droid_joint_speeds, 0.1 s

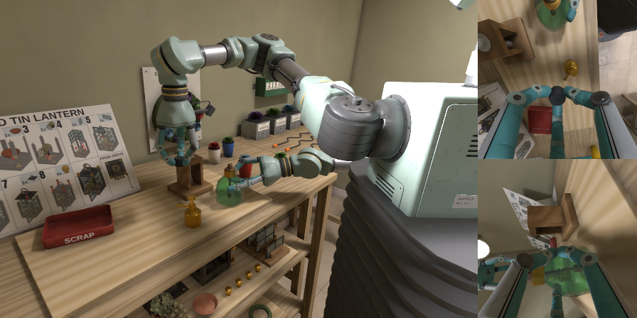R joints 57 -18 -91 79 -147 18 46, 321 438 76, -1 98 -21, -50 -19 -85, 49, tips 0 -8 147, 9 3 147, -69 39 148. L joints 110 16 80 116 39 103 76, 193 571 184, 0 0 -100, -47 -88 0, 21, tips 0 19 146, 16 -10 146, -15 -9 146. Torso joints 349. Base. Camera -472 429 450, 93 -1 -37, 0 -100 2

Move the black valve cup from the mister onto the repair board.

[0.00, 0.00, 0.00, 0.00, 0.00, 0.00, 0.00, 0.76, 0.000, 0.000, 0.000, 0.000, 0.000, 0.000, 0.000, 0.000, 0.000, -0.16, 0.59, 0.07, -0.43, 0.22, 0.03, 0.15, 0.96, 0.000, 0.000, 0.000, 0.000, 0.000, 0.000, 0.000, 0.000, 0.000, 0.000, 0.000, 0.000, 0.00]
